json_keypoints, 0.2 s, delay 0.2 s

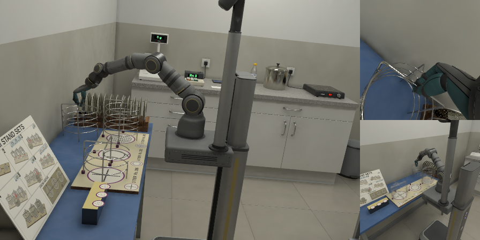R 637 -168 999, 0 0 -100, 100 -5 0, 0, tips 12 33 105, 18 42 105, 4 45 105. Base. Camera 206 1657 1511, -5 -96 -29, -99 2 10
{"arm": {"points": [637.8, -168.0, 1118.6, 627.3, -167.2, 998.6, 647.3, -168.2, 998.5], "thumb": [11.9, 32.9, 104.8], "index": [18.0, 41.9, 105.4], "middle": [3.5, 45.1, 104.8]}, "base": [0.0, 0.0, 0.000]}

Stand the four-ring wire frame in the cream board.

{"arm": {"points": [641.5, -167.9, 1128.0, 631.3, -167.2, 1008.1, 651.3, -168.2, 1008.0], "thumb": [13.1, 39.9, 102.9], "index": [17.3, 39.9, 104.7], "middle": [3.5, 44.1, 104.8]}, "base": [0.0, 0.1, 0.000]}
